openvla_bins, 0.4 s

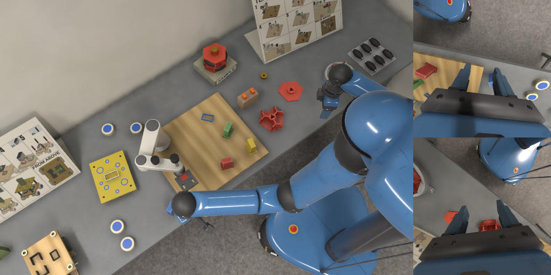R 452 -115 1412, 5 41 91, -11 91 -40, 64. L -42 263 1267, 10 31 94, -81 58 -10, 50. Base. Camera 1400, -5 -41 -91

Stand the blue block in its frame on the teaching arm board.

128 128 128 128 128 128 174 105 123 140 139 147 182 136 128 128 128
